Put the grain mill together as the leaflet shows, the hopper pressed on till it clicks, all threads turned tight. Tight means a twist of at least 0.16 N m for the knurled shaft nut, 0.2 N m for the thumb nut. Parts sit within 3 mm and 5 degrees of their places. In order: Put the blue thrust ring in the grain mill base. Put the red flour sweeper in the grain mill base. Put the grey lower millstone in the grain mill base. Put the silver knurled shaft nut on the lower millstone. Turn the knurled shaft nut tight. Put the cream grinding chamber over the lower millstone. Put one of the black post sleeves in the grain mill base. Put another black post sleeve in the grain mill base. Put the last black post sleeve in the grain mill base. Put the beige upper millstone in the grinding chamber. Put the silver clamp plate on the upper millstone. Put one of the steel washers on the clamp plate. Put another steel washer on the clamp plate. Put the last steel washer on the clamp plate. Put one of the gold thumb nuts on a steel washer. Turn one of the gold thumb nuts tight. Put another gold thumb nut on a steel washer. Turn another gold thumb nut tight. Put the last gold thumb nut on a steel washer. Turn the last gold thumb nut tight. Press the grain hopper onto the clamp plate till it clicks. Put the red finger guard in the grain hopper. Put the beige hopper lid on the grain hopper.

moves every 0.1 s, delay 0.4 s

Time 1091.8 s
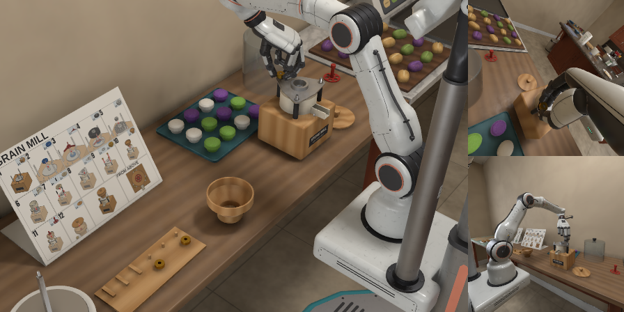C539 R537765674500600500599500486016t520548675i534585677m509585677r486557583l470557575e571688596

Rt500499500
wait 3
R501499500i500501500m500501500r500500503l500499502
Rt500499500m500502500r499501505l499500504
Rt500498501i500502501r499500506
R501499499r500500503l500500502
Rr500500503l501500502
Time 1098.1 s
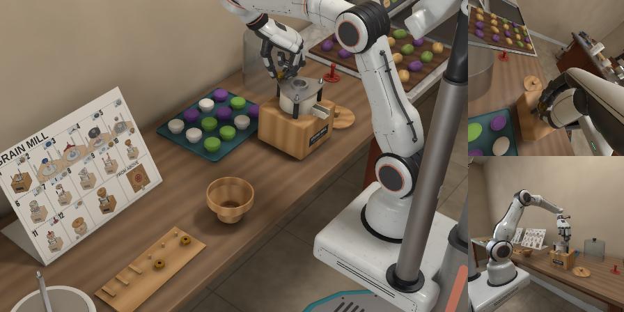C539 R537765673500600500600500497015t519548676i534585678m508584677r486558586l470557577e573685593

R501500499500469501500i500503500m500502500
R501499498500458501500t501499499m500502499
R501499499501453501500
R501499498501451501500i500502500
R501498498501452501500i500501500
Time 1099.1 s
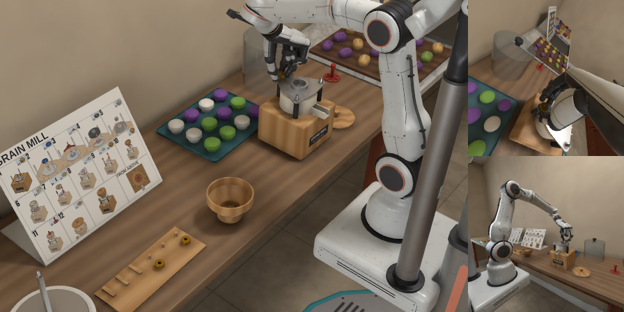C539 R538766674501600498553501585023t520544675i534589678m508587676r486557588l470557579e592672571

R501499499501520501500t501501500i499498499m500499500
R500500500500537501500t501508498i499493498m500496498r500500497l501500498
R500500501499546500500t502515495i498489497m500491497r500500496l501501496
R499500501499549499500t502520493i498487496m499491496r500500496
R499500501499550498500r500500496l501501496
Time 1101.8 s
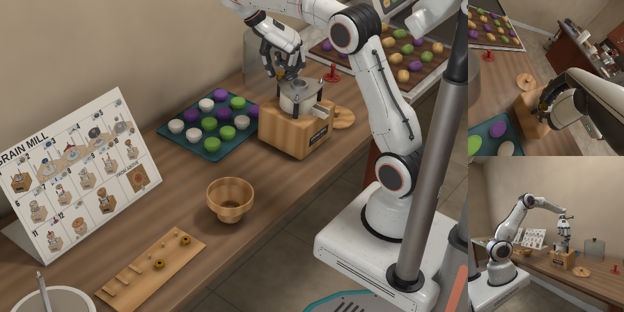C539 R538766674500600499600500497025t520543676i534590678m508588677r486556588l470557580e572687595

R501498498502451501500r500500503l500499502
R502498498502451502500i499499500r500501504l500499504
R502498498501457502500t501504500i499495500m500496500
R502498499502464502500
R501498499502485501500t500504500i500495500
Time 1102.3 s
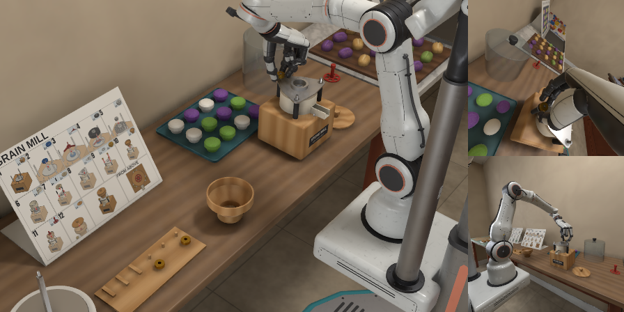C539 R538766673501600498560501580025t521543676i534590678m509589677r486556591l470556582e590673573

R501499499501511501500t500501500i500499500m500501500
R499499500500531501500t501508498i499494498m500497499r500500498l500500498
R499500500500542500500t502515495i498491497m500493497r500500496l501500496
R499500500500547499500t502519494i498490496m500491496r500500496l501501496
R500500501499549499500r500500496l501501496
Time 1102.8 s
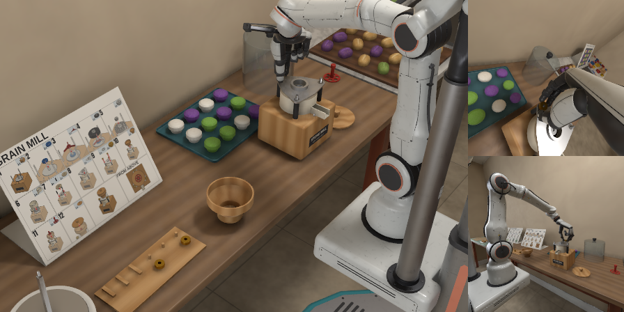C539 R538766673500600499523501597020t521546677i534587679m509586678r486557594l470555585e599671565

R500500501498549499500t502519495i498489497m499491497r500500496l501501496
R500499501498550498500t503519494i498490497r499500496
R500500501498548498500r499501496l500501497
R501500501499542499500r500501496l500501497
R501500500499531500500t502510497i499494498m500495498r500500499l500500499
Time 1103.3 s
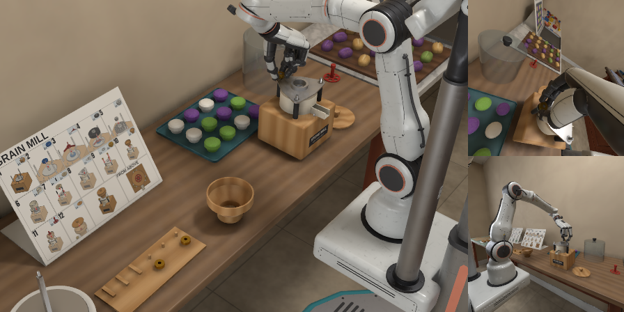C539 R537765673499600500588501547016t521548676i534585678m509585677r486557588l470557579e582677581

R501500500499515500500t500501500i500499500m500499500r500499502l501499502
R501500500499497500500t500499500i500501500m500501500
R501500500499481500500t500499500i500502500m500502500
R501499499500469501500t500498500i500502500m500502500
R501499498500459501500t500498500i500503500m500503500
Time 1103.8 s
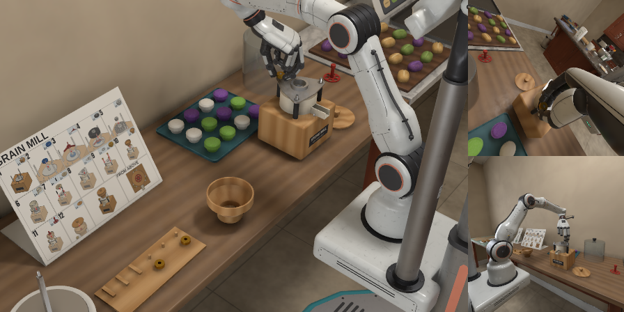C539 R537765674500600500599500484017t521547676i534586678m508585678r486557584l470557576e571688596

R501499498501452501500i500503500
R501499498501450501500i500503500
R501499498501451501500i500501500r500500501l500500501
R501499498501452501500
R502498498502454502500t501503500i500497500m501498500r500500508l500499507
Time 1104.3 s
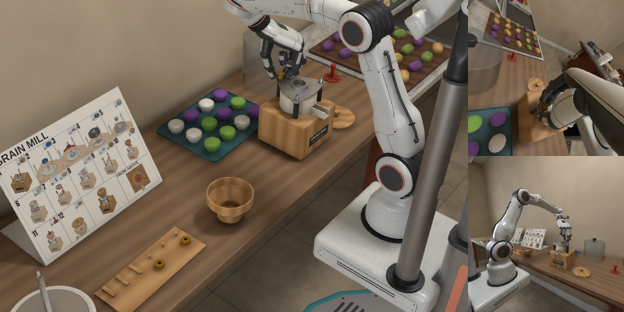C539 R538766674500600498594501535023t521544676i533588678m508589678r486557586l470557578e577681587

R502498499502459502500t501505500i500495500m501496501
R502498499502470502500i500495500
R501499500501496501500t500499500i500495500m500502500
R500500500501520501500t500505499i500498499m500498499r500501499l501500500
R499500500500537500500t501513496i499494497m499493497r500500496l501500497
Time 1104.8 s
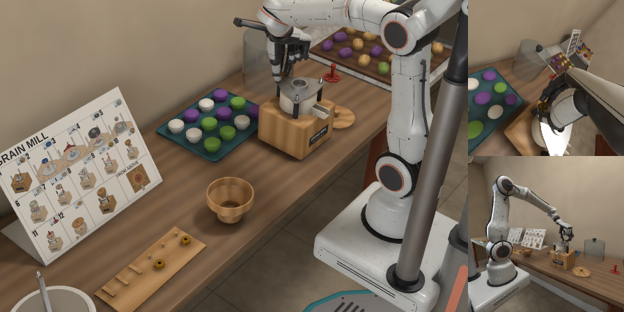C539 R538766673501600498531502595021t521545676i533589678m509588677r486556591l470556582e596671568

R500500500500546500500t502521493i498492496m499490496r500500496
R500500500500548499500t502520493i498491497m499490496r500500496l501501496
R500499501499549499500i498491497r500500496l501501496
R500499501499550499500r500500496
R501499501498549499500i498490497r499501496l500501497
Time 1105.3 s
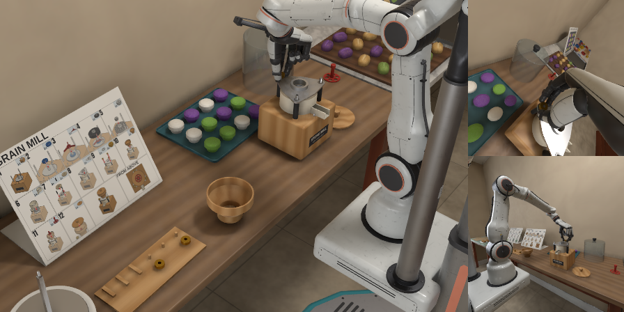C539 R538766673499600499550501587017t521548676i534586678m509586678r486557592l470556583e596671568

R501499501498546499500r499501496l500501497
R501499501499539499500t502516495i498492498m500493497
R501499501499525500500t501507498i499497499m500497499r500499500l501499500
Rt501500500i500501500m500501500r501499502l500499502
R501499500499491500500t500499500i500501500m500501500
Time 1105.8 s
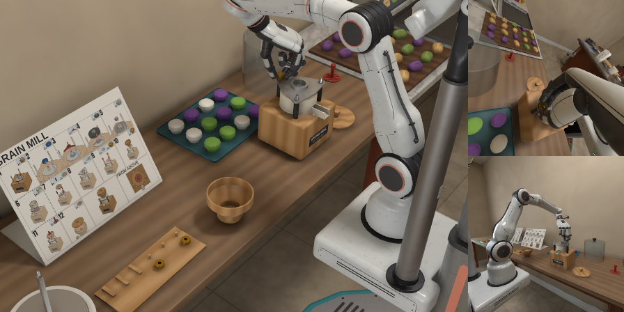C539 R537766673500600500600500506015t521548676i534585677m508585677r486557585l470558577e574684591

R501499499500476500500t500499500i500502500m500501500l501500501
R501499499500464501500t500499500i500502500m500502500
R501499498501456501500i500502500
R501499498501452501500i500502500
R501499497501450501500t500500499i500501500
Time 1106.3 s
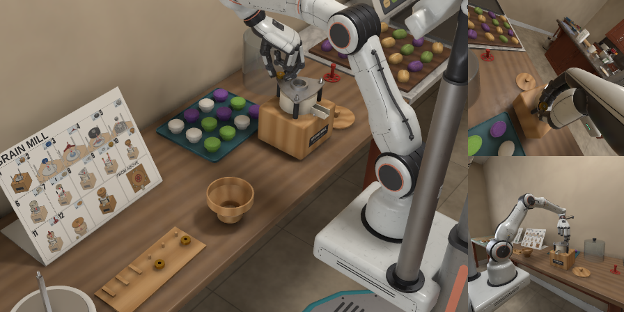C539 R537766674500600499600500495019t521546676i534587678m508587678r487556586l469557578e571687595

R502499498501451501500i500499500
R502499498502452501500
R502498499502456502500t500502501i500497501m501497501r499501508l500499507
R502498499501461502500i500496500
Ri500495500m501496500l500499505
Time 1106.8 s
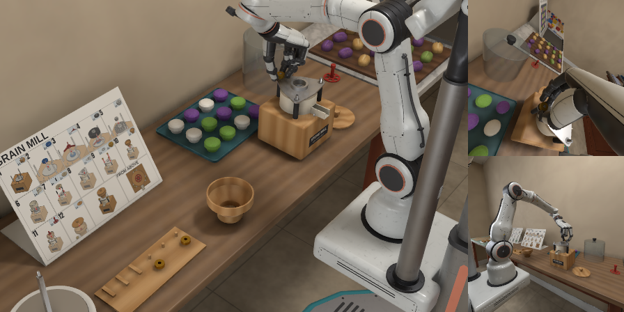C539 R538766673501600498562501578022t521545676i533589678m508588677r487556586l470557578e590673574

R501499499501506502500t501503499i500497499m500499499
R499500499501528501500t501511497i499494498m500496498r500500497l500500497
R499500500500541500500t502518494i498491496m499492496r500500496l501500496
R499499500500548499500t503519494i498490496m499491496r500500496l501501496
R499499501500549499500t503519494i498489497m499490496r500500496l501501496
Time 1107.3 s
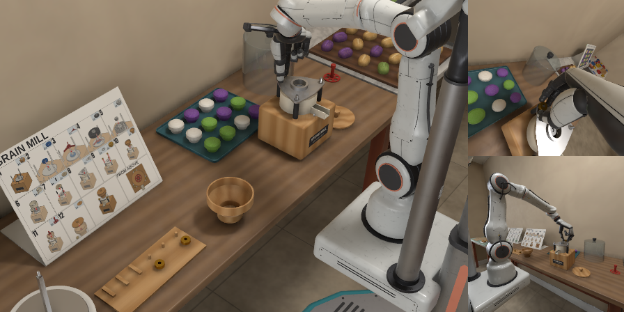C539 R538766673501600498516502599019t521546677i534587679m509585678r486557594l470556585e600670564

R499499501499550499500r500500496
R500499502499550499500r500501496l500501497
R500499502499549499500r500501496l500501497
R500499501498545499500
R501499500498535500500t503513497i498493498m500494498
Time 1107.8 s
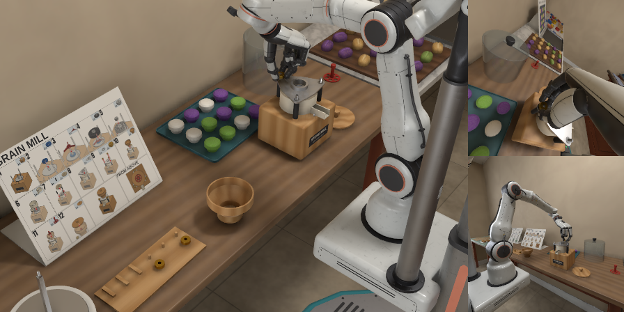C539 R538766673499600500587501550015t520548676i534586678m508584677r486557587l470557579e582677580

R502499498498518500500t503503500i498500500m500497499r500500501l500500501
Rt503499500i499504500m500498499r500500502
R501500499t501499499i500503500m500500499
Rt500499499i500503500m500501499
Rt500498500i500503500m500502500
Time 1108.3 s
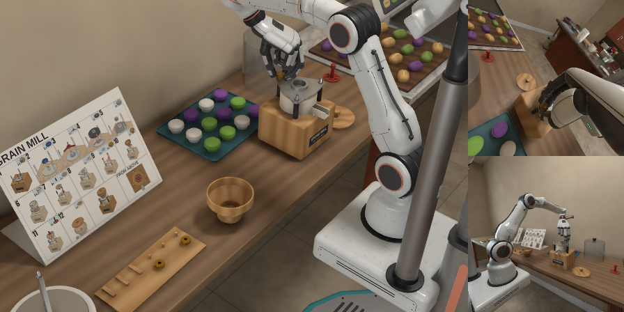C539 R537765674500600500599500486015t519548676i535583678m508585678r486558584l470558576e572687595

Rt500498500i500503500m500503500
Ri500503500
Rt501500500m500501500
Rt500501500
hold
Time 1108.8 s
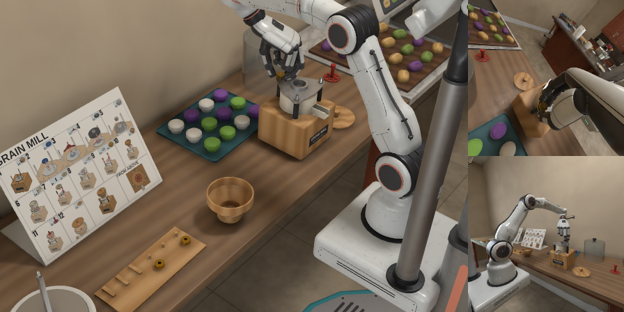C539 R537766674500600499599500484022t520544676i534588678m508587677r486558585l469558577e571688597

Ri500501501
hold
Ri500500501
R501500499500497500500
R501500499500487501500
R500500499501476501500i500501500
R500500499501466501500
R501500499501460500500
R501499498501457501500i500501500
R501498498501457501500m500501500r500500502l500499502
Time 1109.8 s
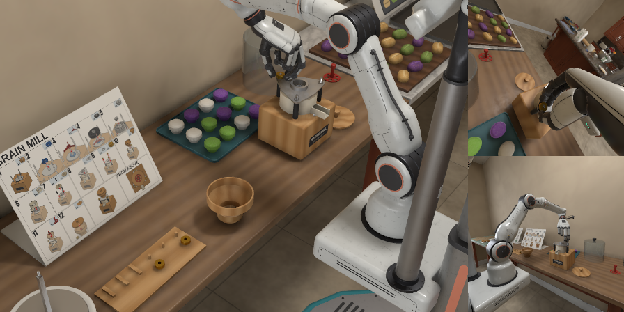C539 R538765674500600499600500498023t520544676i534590679m508588677r486558585l469558577e573685592

R502498498501457501500t500499500m501501500
R501498499501459501500t501502501i500494500m501497501r499499508l501498507
R501498499502464502500t501503501m501497501
R501498499502476502500i500493500m501496501
R501499499501498501500i500497499m501500500
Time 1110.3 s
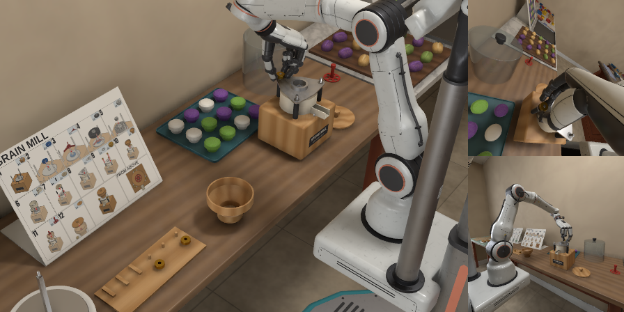C539 R538766673501600498574501567024t520544676i534591678m508588677r487558587l469557578e588674575

R500499500501519500500t501513496i498491497m500494497r500501498l500500498
R499500500500534500500t503525491i497487495m499489494r500500496l501500496
R500499500500540500500t504532488i497484494m499485493r500500496
R500499500500543499500r500500496l501501496
R500499501499544499500t505530489i497483494m499485494r500500496l501501496
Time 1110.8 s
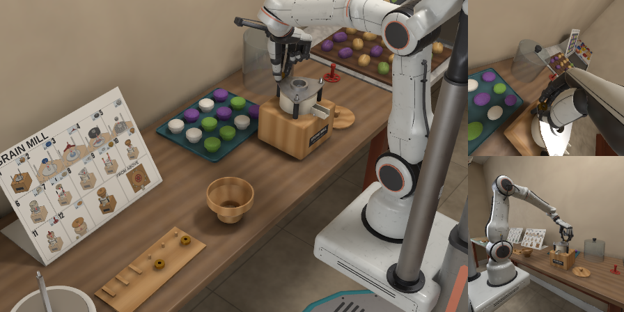C539 R538766673500600499545501589018t521546677i534585679m509586678r486557594l470555584e593672570

R500499501499545499500r500501496
R500499501499543500500r500501496l500501497
R501499501499537500500r500501496l500501497
R501499500498529500500t505520494i497490497m500490496r500500498l500500498
R501499499499515500500t503505499i499499500m500497499r500500501l501499501
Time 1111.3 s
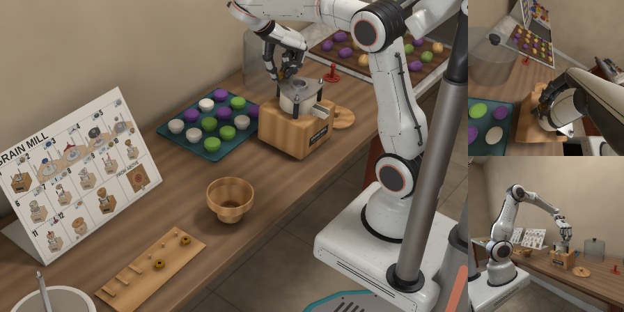C539 R537766673500600500594500533014t520549676i534584678m509585677r486557587l470556578e577681587

R501499499499501500500t501499500i500502500m500501500r500500503
R500499499500487500500t501499500i500503500l500500502
R500500499500476501500t501499500i500503500m500502500r500500501l500500501
R501499498500466501500t501498500i500503500
R501499499501460501500t500496500i500504500m500503500
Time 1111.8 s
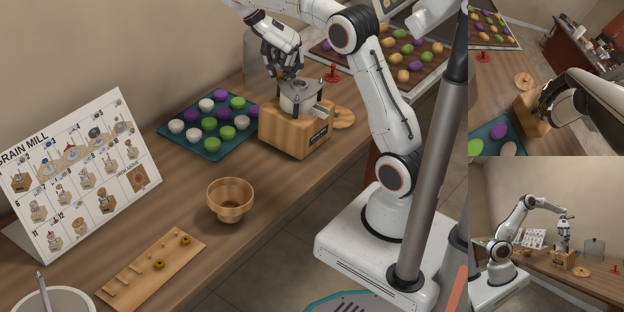C539 R537765674500600500599500484016t518547676i535584678m508586678r486557584l470556576e571688596

R501499499501457501500t500497499m500502499
R501499498501457501500t500499500
R501499498501457501500i500499500
R502498498502460501500t502503501i499495500m501497501r500500508l500499508
R502498499502465501500t502505500i499494500
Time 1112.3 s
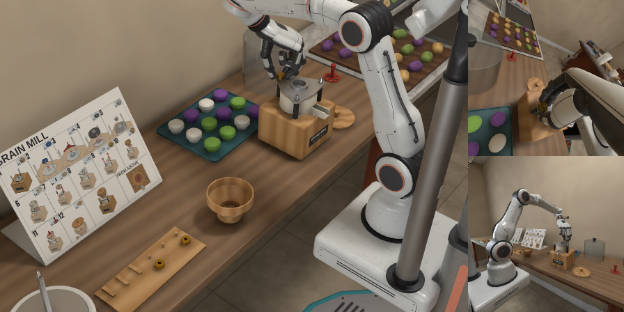C539 R537766673500600499592501540024t519543676i535589678m508588678r486557586l470556577e581678582

R501498499502476501500t502505500i499494500m500496501
R501499500501498501500t501505500i500499500m500501500
R500499500501519501500t501508498i499494498m500496498r500500499l501500499
R500500500500533500500t501519494i498488496m500491496r500500496l501501496
R500499500500540500500t504530488i497483494m499485493
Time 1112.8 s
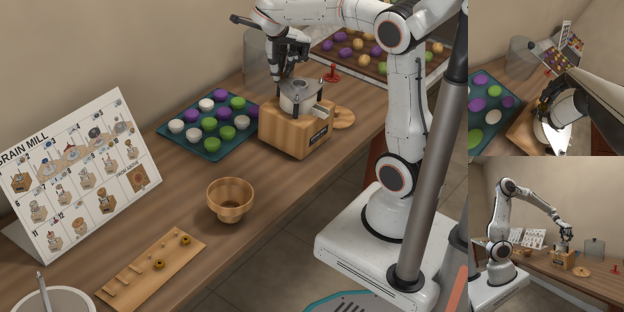C539 R538766673501600499542501591019t521546677i534587679m509586678r486557593l469555584e596671568

R500499501499543499500t504530488i497483494m499485493r499500496l501501496
R500499501499544499500t505531488i496482494m499483493r499500496l501501496
R500499501499544499500i496483494r500500496
R501499501499543500500r500501496l500501497
R501499500499537500500t508530489r500501496l500501497
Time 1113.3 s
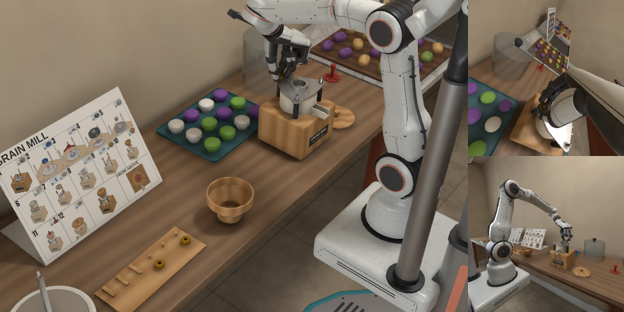C539 R537766673499600500579501562015t520549676i534585678m509585677r486557590l470556581e584676579

R501499499499529500500t508520494i497490497m499489496r500500498l500500498
R501499499499515500500t504505499i499499500m500497499r500499501l501499501
R501499499499500500500t502499500i500502500m500501500r500499503l501500502
R501500498499485501500t503499500i500503500m500501500r500500502l501500502
R501500498499472501500t503499500i500503500m500502500
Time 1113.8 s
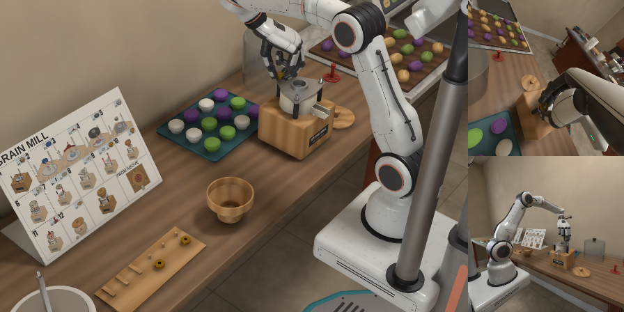C539 R537766674500600501600500492013t515549676i534582678m509585678r486558584l470558576e571687595

R501499499500460501500t501498500i500503500m500503500
R501500499501452501500t501496500i500506500m500504500r500500502l500499502
R501500498501450501500t503496500i499505500m500502500r500500503l500498503
R501499498501450501500t504498500i499503500l500498504
R501499499502451501500m501502500r500500503l501499503
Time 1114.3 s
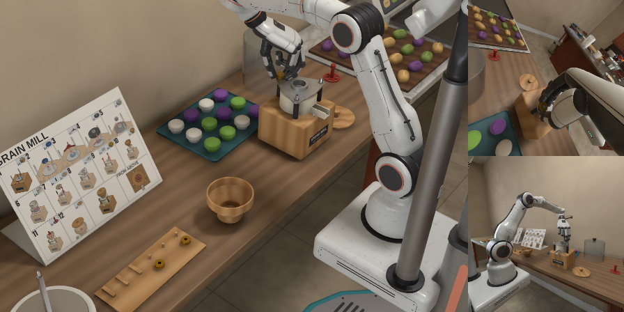C539 R537765674500600499599500513020t517546676i534586678m509588678r486557586l470557578e576681588

R501499499502452501500i500499500r500500503l500500503
R501499498502458502500m501503501r499500503
R502498499502465502500m500502501r499500503l500500502
R502498499502479502500
Rm499499500r500500501
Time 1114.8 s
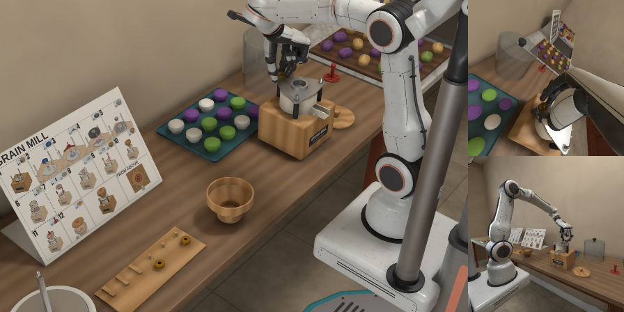C539 R538766673501600498549501587027t521542676i534591678m509589677r486557590l470555582e595672569

R500499500501499501500
Rm500499500
hold
hold
hold
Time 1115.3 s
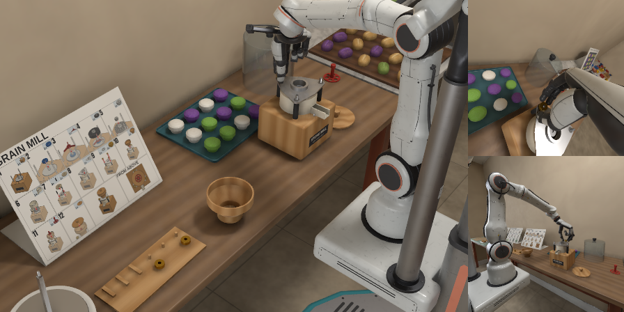C539 R538766673500600499508501600027t521542676i534590678m509590678r486557594l469555585e601670562

hold
Rt500504501i500495500m500495500
R501500499
Rt500505500i500494500m500494500
Rt500507500i500499500m500499500
Rt500503499m500500499
Rt502515495i498491497m499492496r500500499l501501498
Rt503530489i497482494m499483493r500500496l501501496
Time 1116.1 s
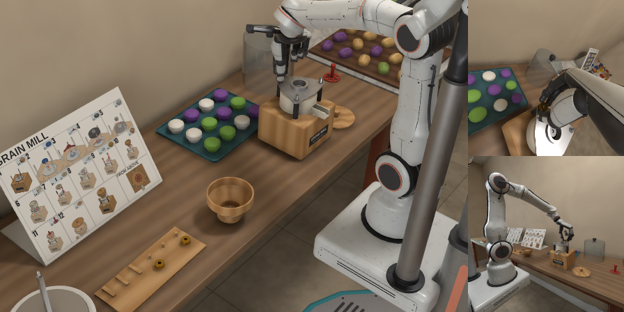C539 R538766673500600499508501600020t521545677i534587679m509587679r486557594l469555585e602670562

Rt505543481i496476490m499477489r500500496
Ri496477491m499479490r500500496l501501496
Rr500500496l501501496
R500500499500504500500r500501496
R500500500500511500500m499479490r500501496l500501497
R501500500500518500500r500501496l500501497
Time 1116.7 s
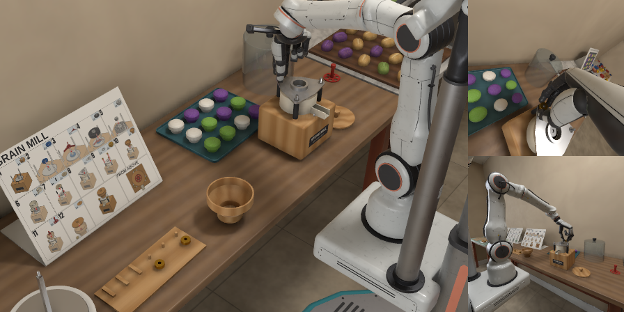C539 R538766673500600499508501600014t522549676i534584678m509584678r486557590l470556581e601670562

R501500500499520500500
R501500500499520500500r500501497l500501497
R501500499499521499500
R501500499499521499500t511542481i495481492m498477489r499502498l500501498
R502500499499520500500
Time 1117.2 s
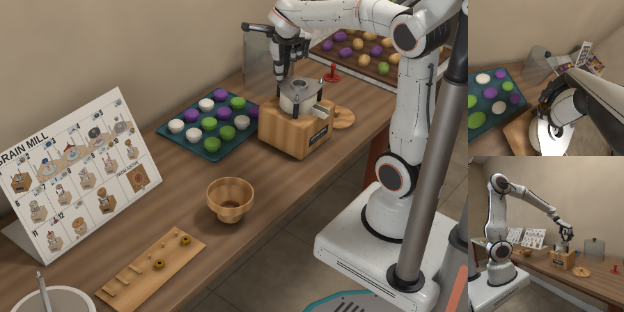C539 R537766673499600500527500596013t519549676i535583678m509585678r486558583l470558575e598671566

R502500499499520500500t514541482r499502498
R501499500499521499500
R501499500499521499500t516540482i495479492
R501499500499520500500
R502499500499521500500
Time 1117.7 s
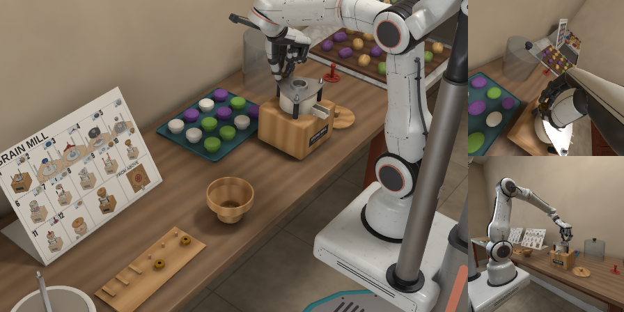C539 R537766673499600500560500580011t514551675i535582677m506584677r486560580l469559573e590673573

R501499500499521500500t518540482i494479491
R501499500499521500500
R501499499499521500500
R501499499499517500500t521541482
R501499499499509500500
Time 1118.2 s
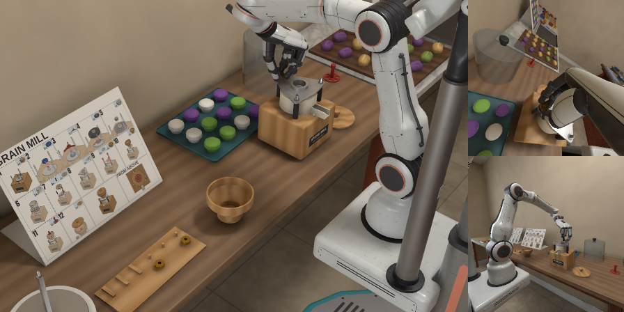C539 R537766673500600500584500554010t513551675i535581678m506584678r485560580l469559572e583676579

Rt523541482
hold
Rt524541481i494479490
hold
Rt525541481i494478490
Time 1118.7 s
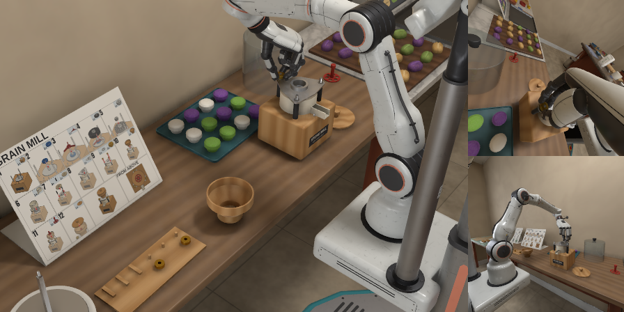C539 R537766674500600500596500527010t511551675i535581677m506584678r485560580l469559572e577681586

hold
Rt526541481
hold
Rt527541481i493477490
hold
Rt516524492i496486495m501488495
R502500497t490499500i501499500m501498499
Rt481477508i503504501m500504501
Rt481477508i502504500m499505501
Rt482477507i501502499m499504500
